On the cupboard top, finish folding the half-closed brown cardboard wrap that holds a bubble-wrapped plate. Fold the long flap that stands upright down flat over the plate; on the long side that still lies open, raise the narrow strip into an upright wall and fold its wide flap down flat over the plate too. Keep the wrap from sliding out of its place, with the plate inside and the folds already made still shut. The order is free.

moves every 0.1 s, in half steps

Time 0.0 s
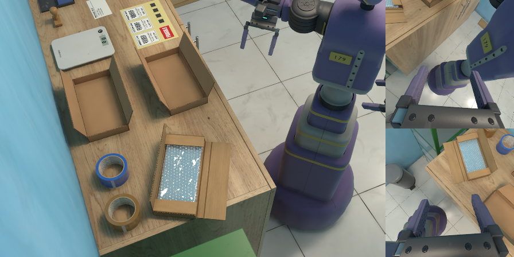C555 R534725471475574437404491527068e523720542 L607734438442558558557477579068e672745427

R502500501500500500460 L502500501
R484504491501514498460
R456510475504536495460
R439516465506550492460 L502498501
R437520461506554492461e465536392
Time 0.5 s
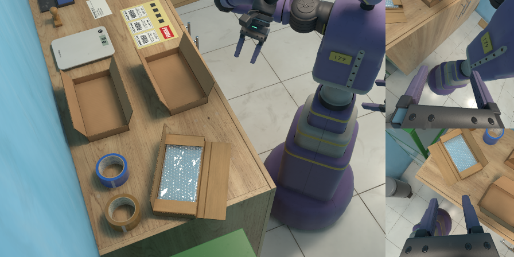C555 R523728465463577448415494552031e517724529 L607734438442558558557477579068e672745427

R438520462508554493500e481518414 Le498498499
R439518465506554495500e492494437 Le498500499
R440516466506554495500e498482449 Le498500499
R440516466506554495500e501476448 Le500500500
R440516466506554495500e504476444
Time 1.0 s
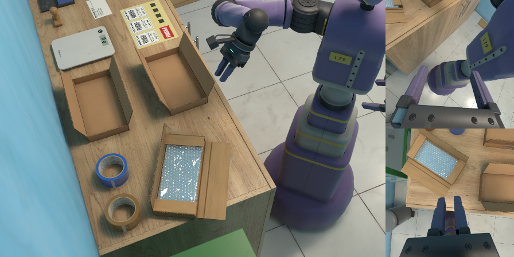C555 R506733454450584477450494587013e515723512 L607734438442558558557477579068e672745427

R442516465506554495500e507476436
R442516465506554495500e510482428
R442514465505554496500e516482427
R444516464505552496500e524474423
R446516465506552495500e537472413
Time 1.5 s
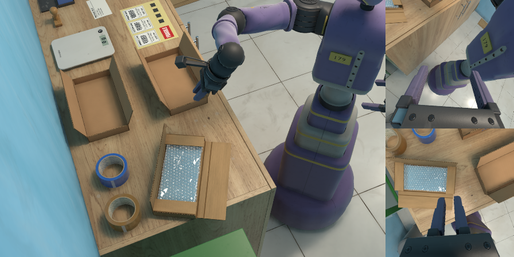C555 R490739443453588509498489599013e518717494 L607734438442558558557477579068e672745427

R461508476504540498500e537476423
R483500493e520488460
R498496503498504503500e505500486
hold
R503500502500500500500
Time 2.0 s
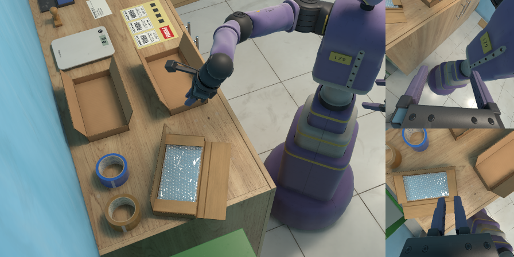C555 R486739441455588516511488599013e522714486 L607734438442558558557477579068e672745427

hold
hold
R502502504 L503502502
R502512504e503514492 L503512502e492518497
R503526502e502530491 L502526501e492532494
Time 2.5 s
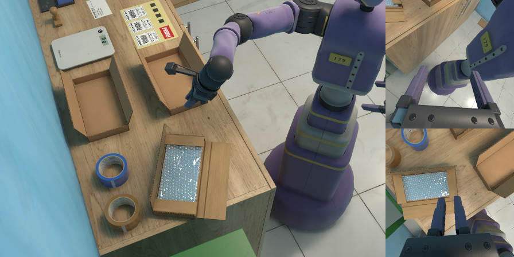C555 R486742441455588516511488599013e522715485 L607737438442558558557477579068e672746427

R503536502e500544490 L500536500e493540492
R503546502e497552490 L502546501e496548495
R503556502e495558494 L500554503e498554499
R502548504e496550492 L500548503e498548499
R502540504e499544492 L503540502500500500500e498542496
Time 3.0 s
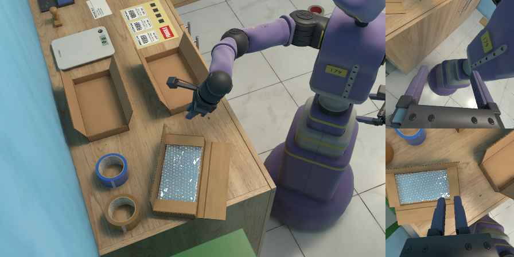C555 R485754440455588516511488599013e520729486 L607749438442558558557477579068e672759427

R503538502e499544492 L503540502e496542495
R503536502e500542490 L502536501e495540494
R502536504e499542492 L502536501e495540494
R502538504e497542490 L503538502e496540495
R503534502e498540489 L502534504e496538492
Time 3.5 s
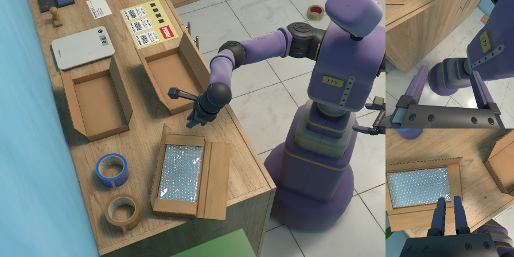C555 R485766441455588516511488599013e519741486 L607761438442558558557477579068e673770426

R503536502e497544490 L500536503e496542492
R503540502e496544492 L502540501e495544494
R502538504e498538493 L503538502e496542495
R504532505e498532493 L503534502e496540492
R505524504e499532492 L502526504e491536488
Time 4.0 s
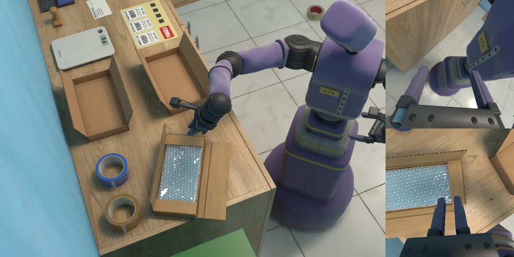C555 R486776441455588516511488599013e517752486 L607771438442558558557477579068e673781424

R503512502e502522491 L502514504e493524490
hold
hold
hold
hold
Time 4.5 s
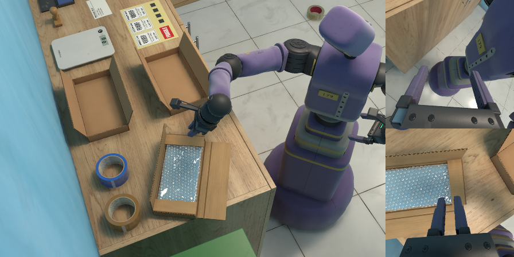C555 R486777441455588516511488599013e517754486 L607772438442558558557477579068e672784423

R492522497e503500492
R480542493
R477548491
R477550491
R479548492
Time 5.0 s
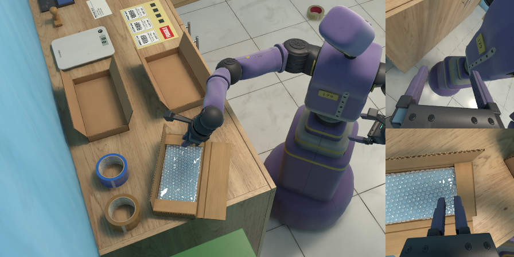C555 R480789438455588516511487599013e517757484 L607772438442558558557477579068e672784423

R482548494
R489550502
R497548508
R502538511
R504528508
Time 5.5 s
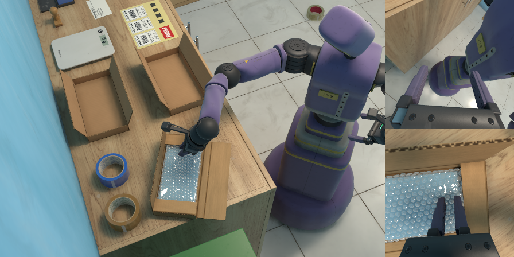C555 R477801438455588516511488599013e516763485 L607772438442558558557477579068e672784423

R504514505
hold
hold
hold
R502508504501500498507
R501506506503500500512
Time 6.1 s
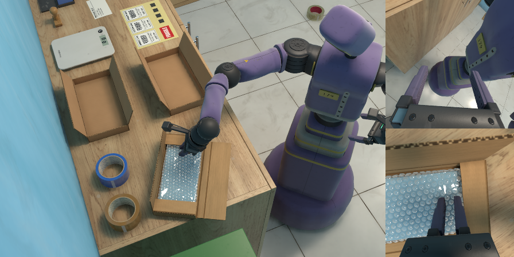C555 R478801439454587515512489599015e516763485 L607772438442558558557477579068e672784423

R501506508510500497500
R501504508517500497511
R502504511522500497500
R502504514524500495513
R503504517520500497500
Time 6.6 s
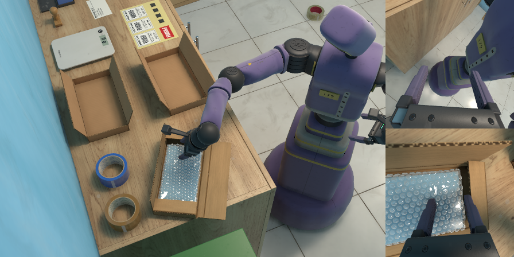C555 R478799439455585528511474596045e518762480 L608772438442558558557477579068e672784423

R501506516514500498515
R501506518
R500510520502500497509
R501510523498500499500
R501510523497500498500
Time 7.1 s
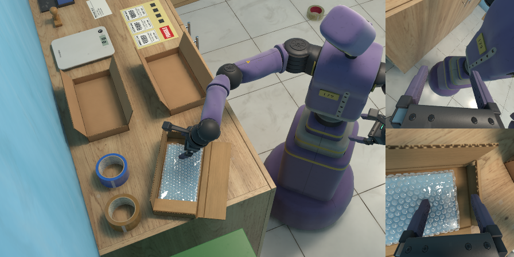C555 R478799442455585528511474596066e517762483 L608772438442558558557477579068e672784423

R501508523498500499500
R501506518500500500500
R501492498499500502500
R502478474496496505460
R506476445489488515460
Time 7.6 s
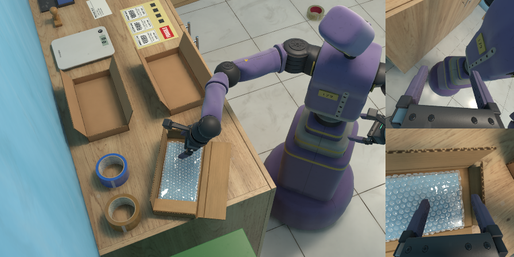C555 R478797442453585523510479597067e516762485 L607772438443558558557477579068e672784423

R511482421482482524460
R511488404476480532460
R513490395474476535466
R513492398472476534500
R513492405474476533500
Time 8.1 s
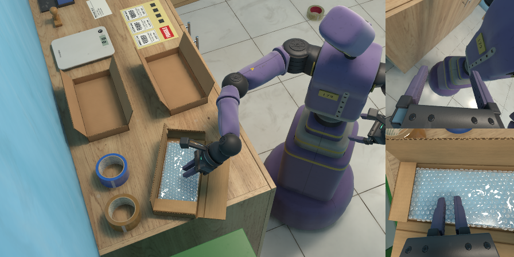C555 R481794415429570495494501600013e521763474 L607772438442558558557477579068e672784423

R513490418477478528500
R513492432481482523500
R508494462487490515500
hold
R502498501
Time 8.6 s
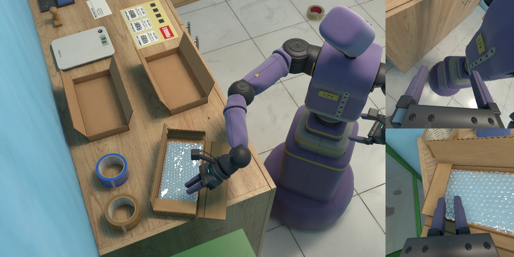C555 R483793400420555477481512597013e526765468 L607772438442558558557477579068e672784423

hold
hold
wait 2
R502498507
R504498508
R502498507
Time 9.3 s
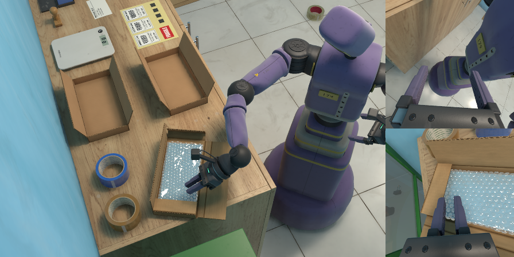C555 R483793401420555477480512597013e525765469 L607772438442558558557477579068e672784423

hold
hold
R500520500
R500540497
R500540497
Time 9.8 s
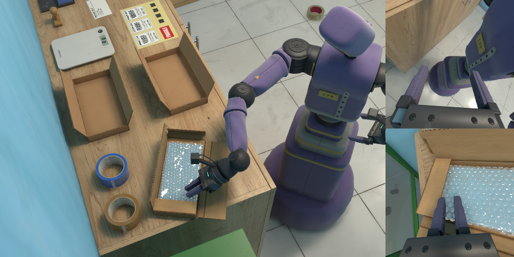C555 R482799400420555477480512597013e526767468 L607772438442558558557477579068e672784423

R501528498500500500507
R503512500
R504506501500500500512
R503504500492500497500
R502504497484500495510
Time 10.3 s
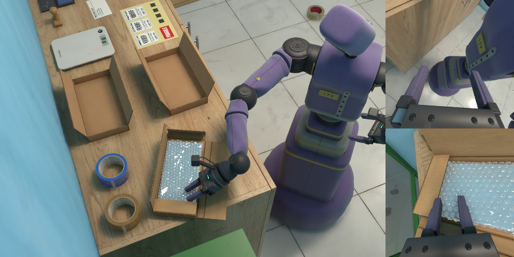C555 R482800399420554475481516597031e527769467 L607772438442558558557477579068e672784423

R504502495479500495500
R502502494478498493513
R502502494482498494500
R503504492489498495515
R504504488
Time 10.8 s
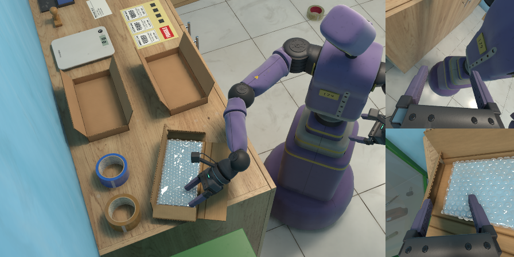C555 R483798397421552467481530594059e525769469 L608772438442557558557477579068e672784423

R503508492500500497510
R502508487502500497500
R502508487505500496500
R502508487504500498500
R502502494501500498500 L500498503
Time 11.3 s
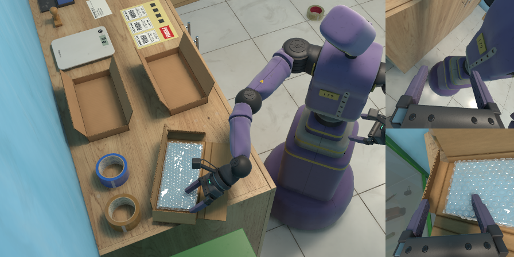C555 R484798393421553471481524595068e531769463 L607772438442558558557477579068e672784423

R497486510500500497500
R489468529500502497460
R473456550501506498460
R457456562504508498460e472474534
R442458569508508499460
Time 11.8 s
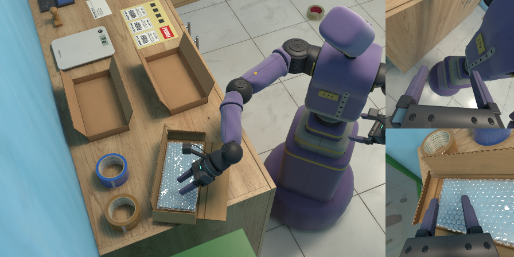C555 R475789403420555476485521597029e524764470 L607772438442558558557477579068e672784423

R437456573510510500464
R440458572508510499500
R444462566508510499500
R452466559507508500500
R462472549506506502500
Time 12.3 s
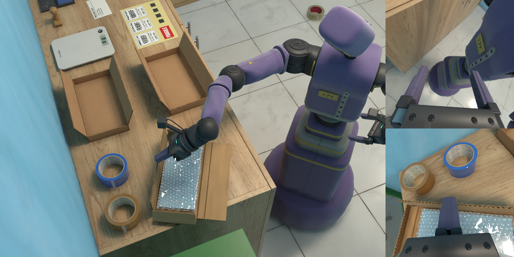C555 R459779420419557487493514599000e519759479 L607772438442558558557477579068e672784423

R479482529504504501500
hold
hold
hold
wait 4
R506498502
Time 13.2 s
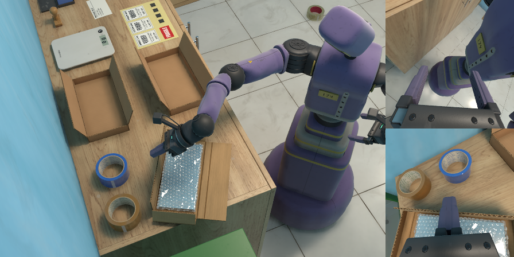C555 R457778422419557488494512599000e519758479 L607772438442558558557477579068e672784423

hold
hold
hold
R504520501
R505538496
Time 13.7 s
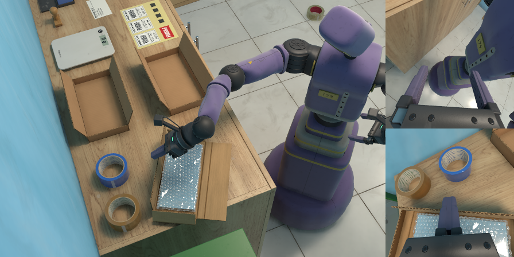C555 R458781422419557488494512599000e519759479 L607772438442558558557477579068e672784423

R507536498
R510524500
R518512503
R526508502
R533508499
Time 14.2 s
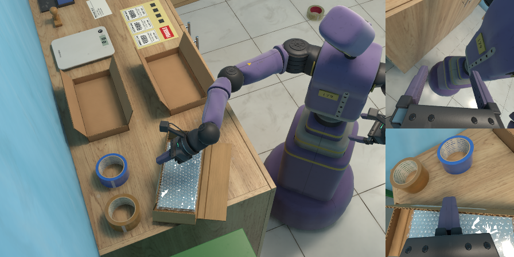C555 R462786421419557488494512599000e518762480 L607772438442558558557477579068e672784423

R538510498
R538516498
R538522498
R533526499
R526530499
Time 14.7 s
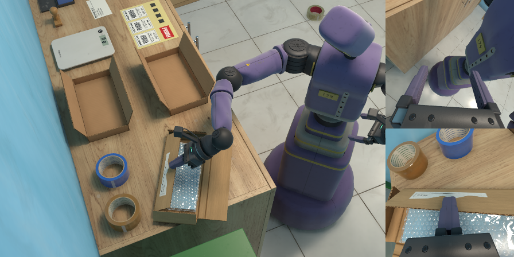C555 R471792420419557488494512599000e517764482 L607772438442558558557477579068e672784423

R520532500
R514530501
R508524503
R505516504
R508496503501494498500
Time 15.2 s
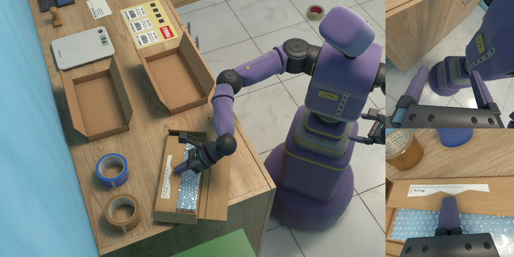C555 R473799419419557488494512599000e517767481 L607772438442558558557477579068e672784423

R513476502504486498540
R525476503509474494540e492482524
R535488506513462492540e488486533
R541498505516454492540e488494536
R544502505517450490540e490494537
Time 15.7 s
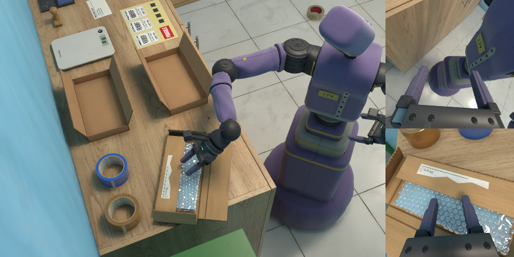C555 R482795420430564470463502593045e514764490 L607772438442558558557477579068e672784423

R545502506517448490530
R545502506517448490500
R545502506517450490500
R547500507517450490500
R548500508517448490500
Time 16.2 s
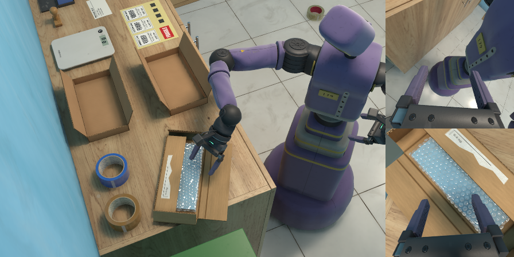C555 R493796422452575454427494568068e512762500 L607772438442558558557477579068e672784423

R548502508517448490500
R547502510517450490500
R547500510517450487500
R547500510517448487500
R545500510516452492500
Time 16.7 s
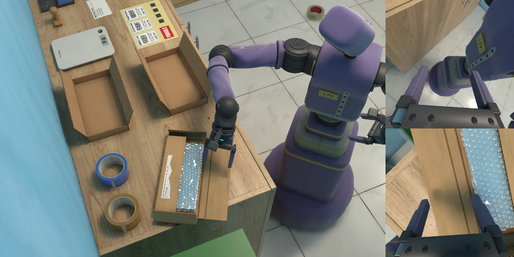C555 R507797424486587452402495520068e512762504 L607772438442558558557477579068e672784423

R530500507509470494500
hold
hold
hold
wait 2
R499498502
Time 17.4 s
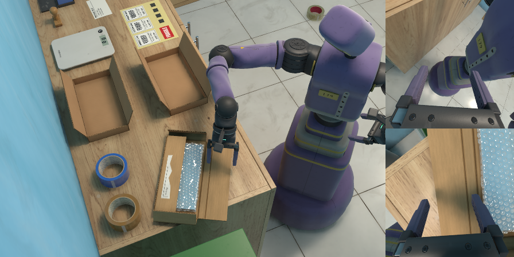C555 R509797425492588453401497512068e512762503 L607772438442558558557477579068e672784423

hold
R502498501
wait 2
R504524501
R506548502
R503542502
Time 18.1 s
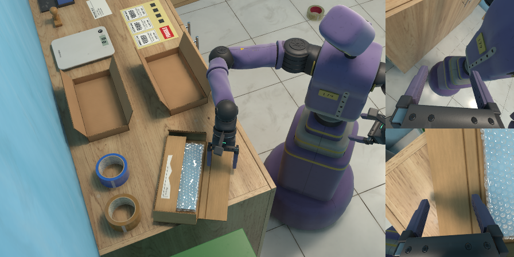C555 R509803424491588453401497512068e512763503 L607772438442558558557477579068e672784423

R500524503502500501497
R498512503
R495508504
R492508504501500498497
R492508504501500496500
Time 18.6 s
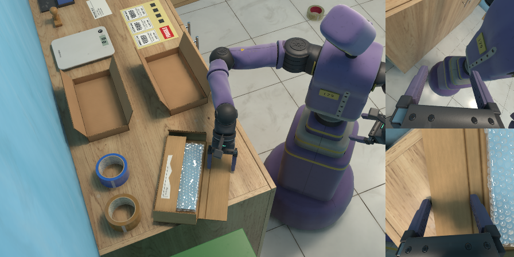C555 R508805425491588453401496511062e512764503 L608772438442558558557477579068e672784423

R498504503499500487497
R500502503498500479500
R500500503497500473500
R498498503497502470500
R498496503498502466500
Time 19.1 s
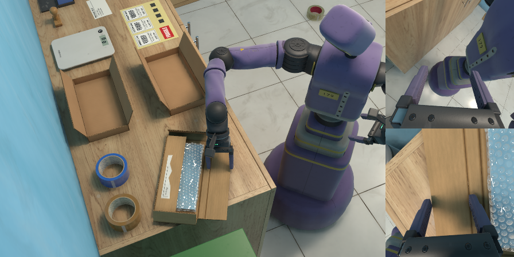C555 R508804425507587451402514511059e512765504 L607772438442558558557477579068e672784423

R498494503498500466497
R498494503496500468500
R498492503497500470512
R503490502499500482500
R506492502501502496500
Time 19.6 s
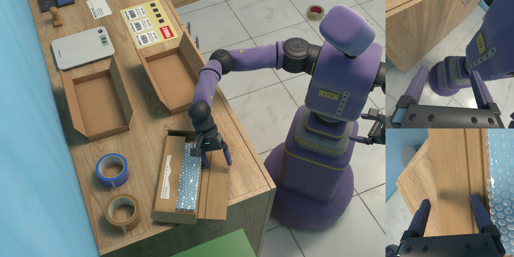C555 R507801425530581449409540510067e512766502 L608772438442558558557477579068e672784423

R512500501502502511500e500490500
R514504501504500525500
R512508501505500534500
R504510501503500537500
R500510503503500537500
